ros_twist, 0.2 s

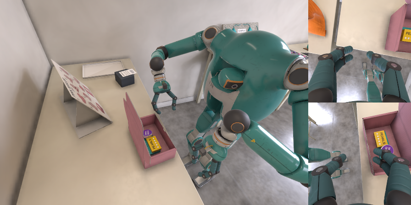R 408 -60 147, 6 63 -77, 98 -17 -6, 65, tips 0 -41 146, 12 40 146, -12 40 146. L 446 252 136, 31 -1 -95, 1 -100 2, 33, tips 0 26 145, 12 -24 146, -12 -24 146. Base. Camera 749 418 699, -37 -66 -66, -89 46 4

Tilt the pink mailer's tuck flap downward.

right_twist: {linear: {x: 0.000, y: 0.000, z: 0.000}, angular: {x: 0.00, y: 0.00, z: 0.00}}
right_gripper: {position: 0.065}
right_thumb: {thumb_x: 0.000, thumb_y: 0.000, thumb_z: 0.000}
right_index: {index_x: 0.000, index_y: 0.000, index_z: 0.000}
right_middle: {middle_x: 0.000, middle_y: 0.000, middle_z: 0.000}
left_twist: {linear: {x: 0.000, y: 0.000, z: 0.000}, angular: {x: 0.00, y: 0.00, z: 0.00}}
left_gripper: {position: 0.033}
left_thumb: {thumb_x: 0.000, thumb_y: 0.000, thumb_z: 0.000}
left_index: {index_x: 0.000, index_y: 0.000, index_z: 0.000}
left_middle: {middle_x: 0.000, middle_y: 0.000, middle_z: 0.000}
cmd_vel: {linear: {x: -0.005, y: 0.095}, angular: {z: -0.18}}
